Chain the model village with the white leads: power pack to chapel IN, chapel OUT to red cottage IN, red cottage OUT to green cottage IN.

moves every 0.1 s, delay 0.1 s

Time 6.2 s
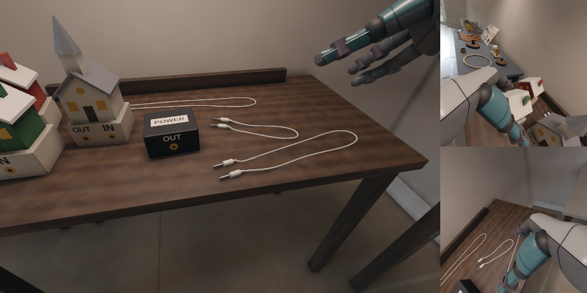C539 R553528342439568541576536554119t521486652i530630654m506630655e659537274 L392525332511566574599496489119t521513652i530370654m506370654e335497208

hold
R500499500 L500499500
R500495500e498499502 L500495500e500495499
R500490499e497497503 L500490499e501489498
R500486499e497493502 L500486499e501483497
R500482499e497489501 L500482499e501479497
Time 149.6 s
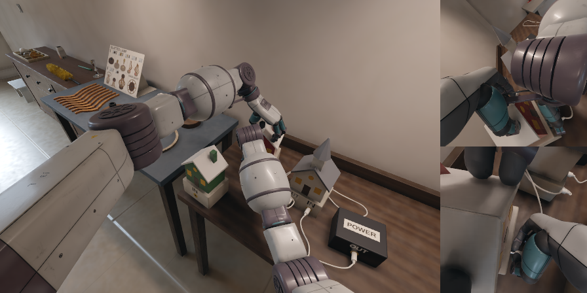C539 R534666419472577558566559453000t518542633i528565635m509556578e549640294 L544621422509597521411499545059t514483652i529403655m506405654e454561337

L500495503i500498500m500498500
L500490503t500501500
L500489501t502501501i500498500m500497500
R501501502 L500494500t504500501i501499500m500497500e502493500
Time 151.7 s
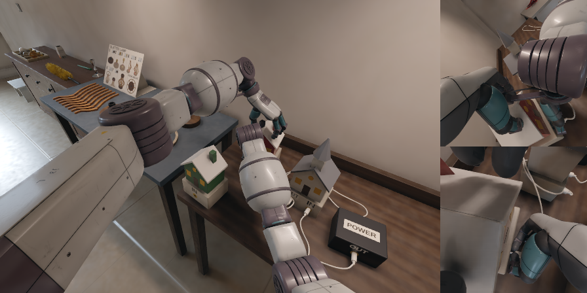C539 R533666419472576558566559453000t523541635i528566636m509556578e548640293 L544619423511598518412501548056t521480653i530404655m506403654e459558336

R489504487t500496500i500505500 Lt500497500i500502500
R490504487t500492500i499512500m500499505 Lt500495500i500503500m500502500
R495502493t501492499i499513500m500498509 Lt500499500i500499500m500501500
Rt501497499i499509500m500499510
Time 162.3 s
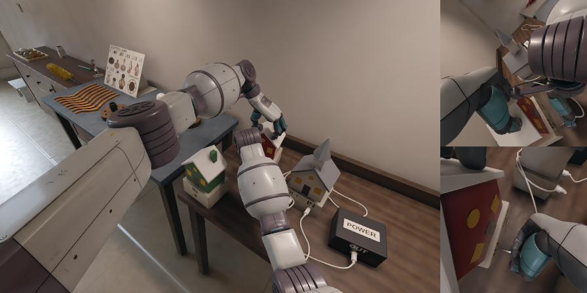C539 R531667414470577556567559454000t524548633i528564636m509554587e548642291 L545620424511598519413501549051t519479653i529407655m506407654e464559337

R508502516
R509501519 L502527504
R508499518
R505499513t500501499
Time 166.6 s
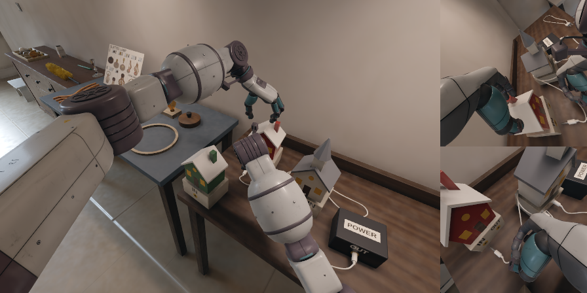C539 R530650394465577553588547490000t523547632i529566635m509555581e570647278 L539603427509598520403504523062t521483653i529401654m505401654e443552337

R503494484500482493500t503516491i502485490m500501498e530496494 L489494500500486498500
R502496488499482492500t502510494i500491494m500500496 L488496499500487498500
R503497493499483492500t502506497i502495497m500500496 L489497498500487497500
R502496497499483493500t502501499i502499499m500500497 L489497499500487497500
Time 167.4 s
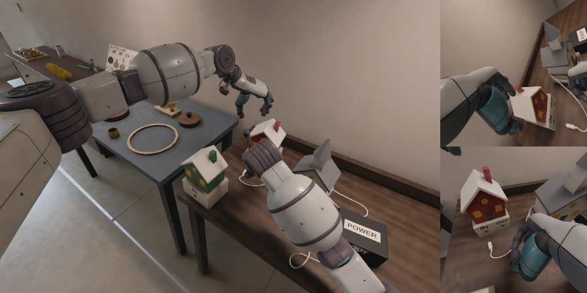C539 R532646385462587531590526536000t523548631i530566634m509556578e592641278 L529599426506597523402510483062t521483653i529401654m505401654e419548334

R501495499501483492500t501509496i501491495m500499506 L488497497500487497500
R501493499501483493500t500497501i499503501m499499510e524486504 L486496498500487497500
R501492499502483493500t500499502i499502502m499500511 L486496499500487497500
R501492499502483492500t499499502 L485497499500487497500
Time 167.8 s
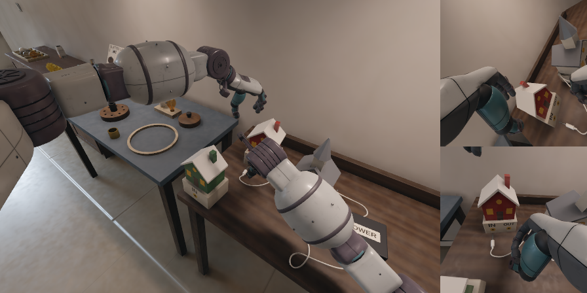C539 R532643385466591524580515558000t524549630i530565633m509554585e602636280 L524597425506597524408515464062t521483653i529401654m505401654e410542332

R501491499502483492500t500501501m500500504 L486495499501487497500
R501490499503483493500t500503501i500499500 L485495500501487497500
R501490498503483493500t501500500i500500499 L484495500501487497500e485488494
R501489497503484492500t501506497i501493496m500500498e516490499 L484496500501487497500e486490494
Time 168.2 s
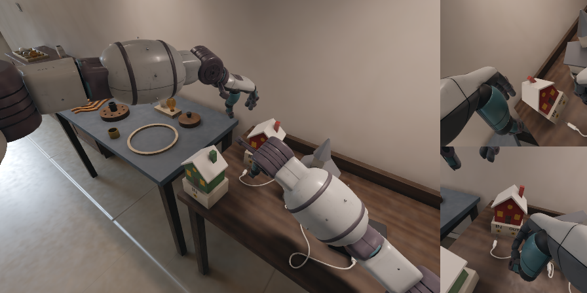C539 R533640384472594519566505575000t524548632i528567636m508554593e611630282 L518595425505596526416518449062t521483653i529401654m505401654e403537329

R500488497504484492500t502513492i502486491m500499496e515490499 L483495501501487497500
R500489497504483492500t503517490i503483489e517488499 L483496501501487497500
R500488497504483492500t502514492i502487492m500500496e519485500 L482497501502486497500
R501486497505484492500t501509495i501491495m500500496e520484500 L482497501502486497500
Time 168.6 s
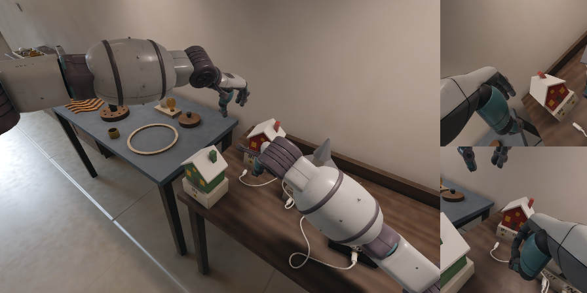C539 R533634383480596518542492590000t524550632i529565634m508554590e618625282 L510593425504596529430523432062t521483653i529401654m505401654e397535327

R500486497505484492500t501505497i501494497m500500496e520483500 L482497501502487497500
R500487495505484492500t500501499i500499499m500500496 L482499501502487497500
R501485496506485492500t500497501i499502501m501500496 L482498500503487497500
R500485495506485492500m501500496 L481500500503487497500
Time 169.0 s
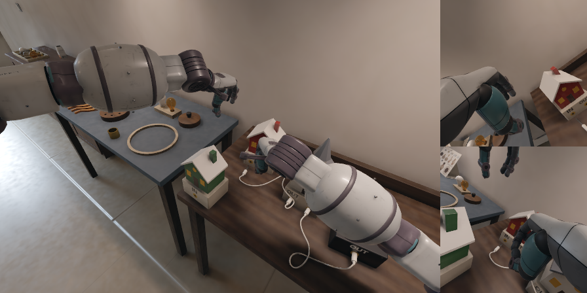C539 R534628382488597521518481597000t524550631i529564634m508554585e626618282 L502591426503595532446529421062t521483653i529401654m505401654e391537324

R500485494507484492500i500501500m500501498 L481501500503487497500
R500484494507484492500t500501499i500499499m500501501 L482501500503488498500e492507495
R501484493507485493500t502509495i502492495m500501503 L483501499503489498500e493505496
R500485493508486494500t503516491i503485491m500500501 L486501499502490498500
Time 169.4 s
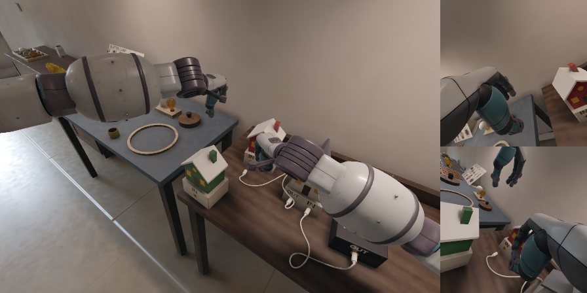C539 R534622380494596529493471595000t524548632i529566635m509554582e634611281 L494591426501593537464534413062t521483653i529401654m505401654e387542321

R500488493507488494500t503516492i503486491m500501497 L487503499502490498500
R501488495506490495500t502510495i501491494m500500496 L489502500502492499500
R501490496505492496500t502505497i502495497 L490501500502494499500
R500495497503495498500t501501499i501499499m500500497 L494500500501496500500
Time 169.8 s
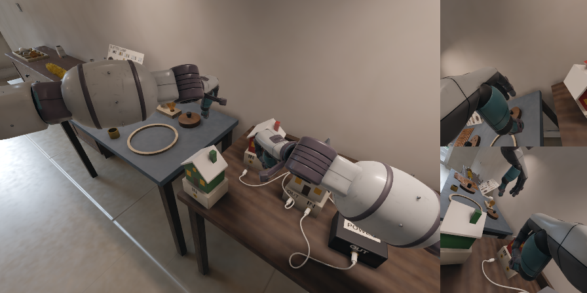C539 R534615377497592538472463589000t523550631i528564633m509555581e641604278 L488592426498592540477538410062t521483653i529401654m505401654e384545320

R500499499t501496501i501504501m500501497
Rt500496501m500501498
Ri500503501m500500502 L500501500500500500500
R500500500t501504498i501496498m500499505
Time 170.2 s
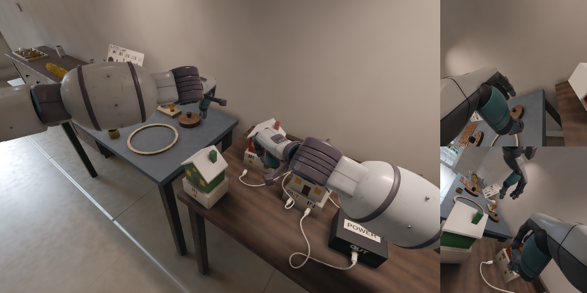C539 R534614377497591540468461586000t524547631i529567634m509556578e643602277 L486591426497591540480539410062t521483653i529401654m505401654e384545320

Rt502513494i502488493m500499505
Rt503518491i502483490m500500502
R499500498t502514493i500488493m500501498 L500499500
R499500496t502509495i496495497m500500496 L500498501
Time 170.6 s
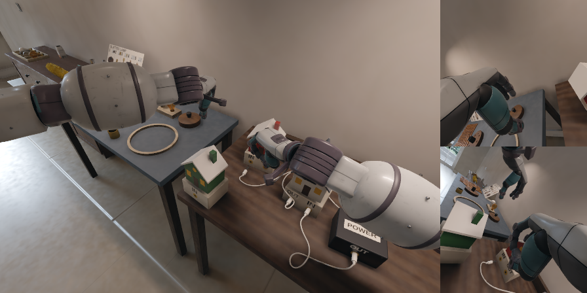C539 R534614377497591540468461586000t524551630i534562632m509555582e643602277 L486592426497591540481539410062t521483653i529401654m505401654e384546320

R499500495t503504498i500496498m500500497 L500498501
Rt503500500i502500500m500501497 L500498500
Rt501495501i499504502m500501497
Ri499505502m500501499 L500500500
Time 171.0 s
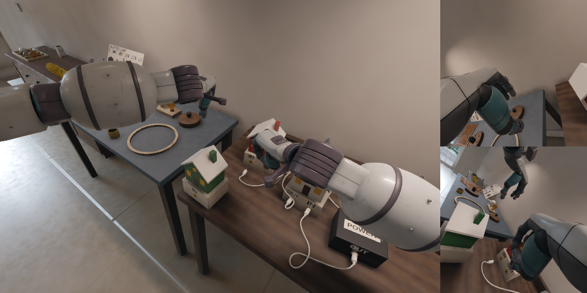C539 R534614375497591540468461586000t523550630i530564633m509556579e643602277 L486591426497591540481539410062t521483653i529401654m505401654e384545320

Rm500499503
Rt501505498i501495497m500499506 B500500499
Rt502513494i501486492m500499505 B496503491
Rt504518491i503483489m500500501 B490509475
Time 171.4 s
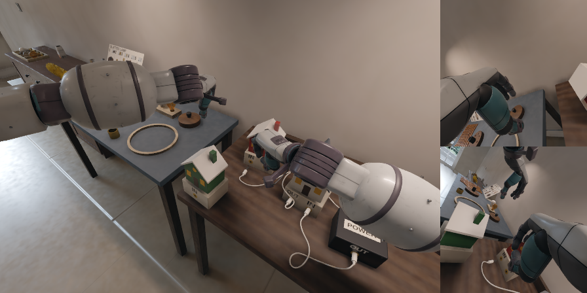C539 R534614375497591540468461586000t523547631i529567634m509555580e643602277 L486591426497591540481539410062t521483653i529401654m505401654e384545319

Rt503513493i502488492m500501497 B484516457
Rt502509496i501492496 B480521444
Rt502504498i502496498m500500497 B478523441
Rt501500500i501501500m500501497 B479521446
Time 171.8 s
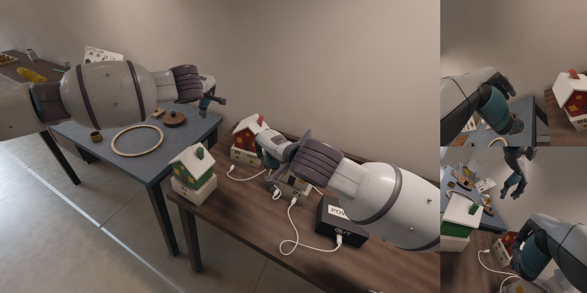C539 R534614375497592540468461586000t523550630i528564633m509556580e642602276 L486591426497592540480539410062t521483653i529401654m505401654e384545319

Rt500495501i498505502m500501497 B484516458
Rt500495502m499500500 B491509476
Rm500499504
Rt501506498i501494497m500498506
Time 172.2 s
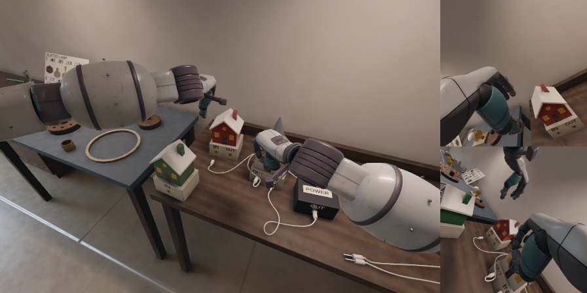C539 R534614375497591541468461586000t523547631i529567634m509557577e643603278 L486590426497591541481539410062t521483653i529401654m505401654e384545321

Rt503515493i502486492
Rt503518491i503483490m500500501
Rt503514493i503487493m500501497
Rt503510495i503491495m500500496
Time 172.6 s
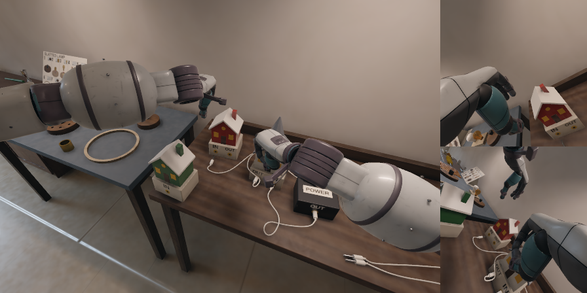C539 R534614375497592540468461586000t523549631i528565633m509555582e643602276 L486591426497592540481539410062t521483653i529401654m505401654e384545319

Rt502506497i502495497m500500497
Rt501502499i501499499m500501497
Rt500496501i496505502m500501497
R500500500m500500501
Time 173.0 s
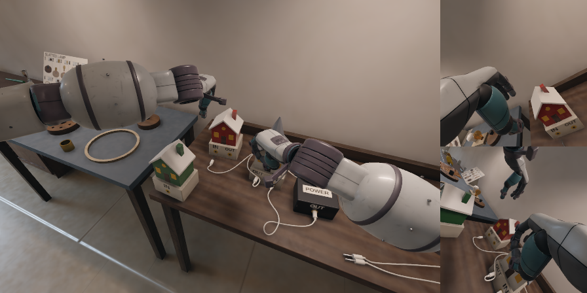C539 R534614375497591540468461586000t524550631i531564633m509556578e643602277 L486591426497591540481539410062t521483653i529401654m505401654e384545320

Rt500497501m500499504 Lt501501500i500498501m500501500
Rt500499500i499500500m500499506 Lt500507501i498490502m500512496
Rt500501500i500499500m500499505 Lt500518501i495480501m501535475
Ri500498500m500499504 Lt500524500i493478499m503542451
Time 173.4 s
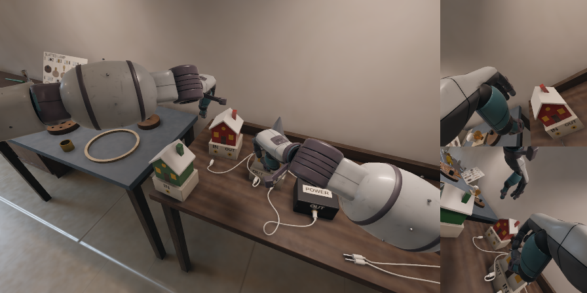C539 R534614375497591540468461586000t524547632i529568635m509555580e643602277 L486591426497591540481539410064t521485653i529398655m505403654e384545320

Lt501521499i494480497m503529452
Rt500501501m500500502 Lt501514497i497488497m502512468
Li499494498m500503484
Rt500502501i499499500 Lt500503499m500501491
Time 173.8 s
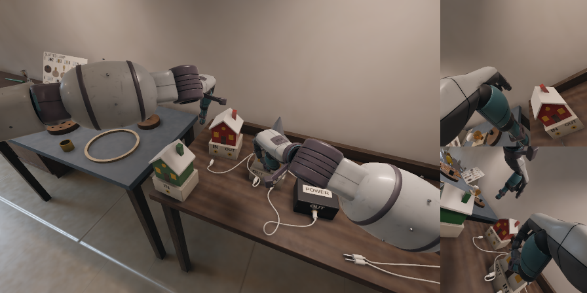C539 R534614375497591540468461586000t524547632i529566635m509554584e643602277 L486591426497591540481539410082t522511653i522372653m508445602e384545319

hold
Rt501504499i500496499
Rt501501501i500500502m500500502
Rt501492511i497516515m499498517
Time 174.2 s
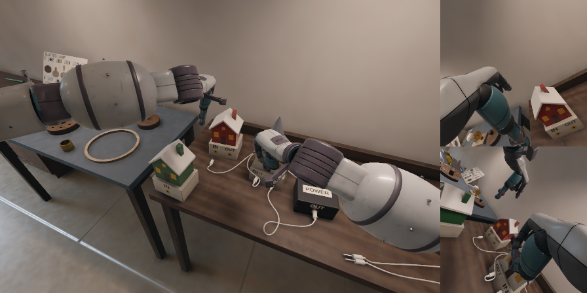C539 R534614375497591540468461586000t524549633i528565635m509555585e643602277 L486591426497591540481539410083t521514652i522374654m508446593e384545320

Rt499466521i496540521m497520552
Rt498446518i500553515m496558564
Rt496452509i504544504m497573549
Rt500470500i506524498m500558519
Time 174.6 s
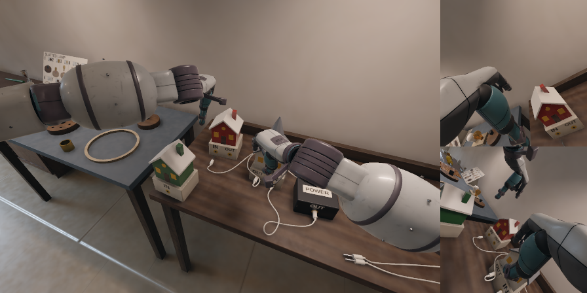C539 R534614375497591540468461586069t523509655i525611657m505586646e643602277 L486591426497591540481539410083t521514652i522374654m508446593e384545320

Rt499487498m501525503
Rt500492498i502505499m501510500
hold
Ri500503499
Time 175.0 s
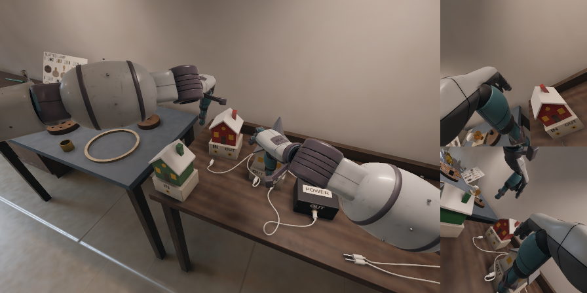C539 R534614375497591540468461586118t522489653i530627654m506627655e643602277 L486591426497591540481539410083t521514652i522374654m508446593e384545320

hold
hold
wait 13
R502492506500500499500 L501506500499496498500t500495501i499501500
R503484513499500498500 L502513500498491496500t500491501i499505500
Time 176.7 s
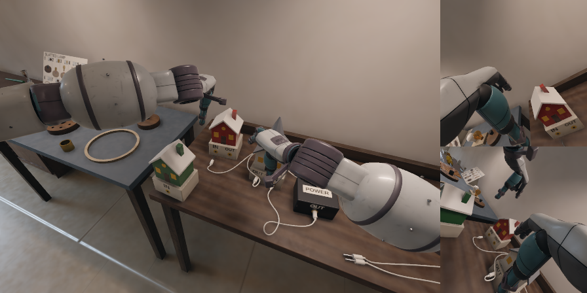C539 R534614375497592540468461586119t521486652i530630653m506630655e643602277 L486591426497591540481539410083t521514652i522374654m508446593e384545320

R504479519498501497500 L504520501498488495500t500489501i500507500
R505476522498501496500 L504523502498486494500t500489500i500507499
R505472525498501496500 L504524501498484494500t500489500i500506499e517517508
R505470527499501496500 L504524500498483493500t500489500i500507499e518516508
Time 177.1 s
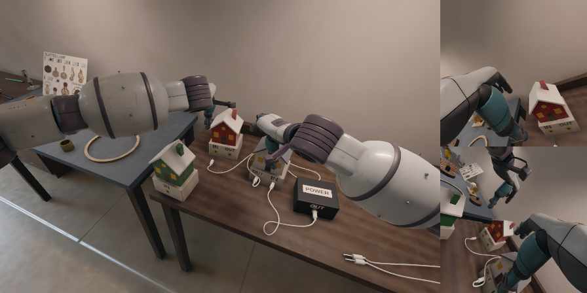C539 R536604383502592538467465588119t521486652i530630653m506630655e640599284 L488600426498593537502537407064t522500653i522385655m508446593e389552322

R504469529499501495500 L505524500498483493500t500489500i500509500
R503470530498500495500 L503525500499483493500t500490495i500510496
R501471532498500495500 L504524500499483493500t501489488i501511491
R500473533498501495500 L503525501499483493500t502490484i502510486e521519505
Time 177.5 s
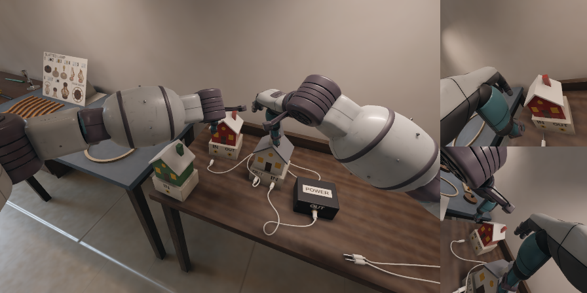C539 R538591396509593535465470589119t521486652i530630653m506630655e634593297 L489610426500594534529533410045t522486651i522397653m508446593e396560325

R496475534498500495500 L504524500499483493500i503509484e521518505
R494476536498500495500 L503523500500483493500t501494490i502509489e521519504
R491482537497500495500 L503525500500483493500t500493495i501509495e521521503
R488482538498500495500 L503523501500483493500t500490497i501509499e522520502
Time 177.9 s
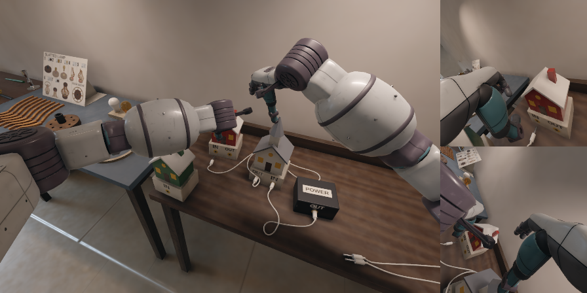C539 R537582411516594531464476590119t521486652i530630653m506630655e625587311 L491621426502594533554527420029t524477635i525410636m508446593e405569326

R484488538498499495500 L502523501500483493500t500491499i501505500e522519502
R481494537498499495500 L502524500500483493500t500499501i500501499e522520501
R478501536497498495500 L503524500501483493500t501497498i501509497m500500497e522520501
R476506534497498495500 L503523501501483493500t500502500i500502500m501500500e523519500
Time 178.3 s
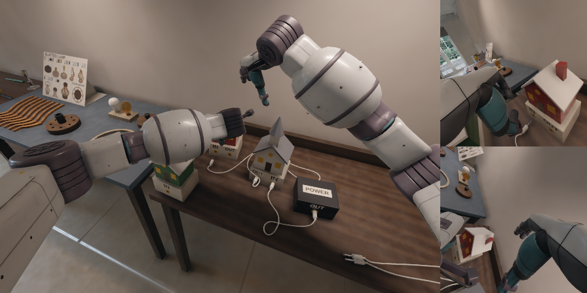C539 R530577427523594527461483591119t521486652i530630653m506630655e611580324 L492631426504594533575519437018t524469634i525416635m508446593e413577327

R474515531498498495500 L503524500501483493500t500497500m500500501e523519499
R474522527498498495500 L503524501502483493500t500495499i500502500m500500501e523519498
R475528522498498495500 L503524501502483493500t501489496i502509496m500500496e524518498
R476530518498498496500 L503524501502483493500t500499500i500499500m500500501
